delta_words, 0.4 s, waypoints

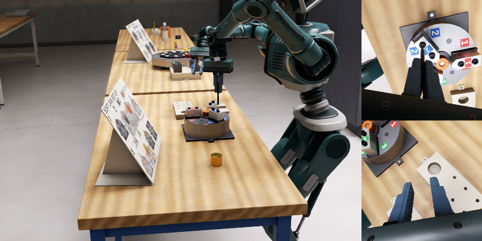R 65 493 2154, -26 77 -58, -91 1 42, 26. L 138 490 1819, 1 100 0, -94 1 34, 6. Base. Camera 692, -1 32 95, 100 2 0

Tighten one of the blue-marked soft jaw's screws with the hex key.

R right 0 L down 22 tipaway 0 close 6 B500500500
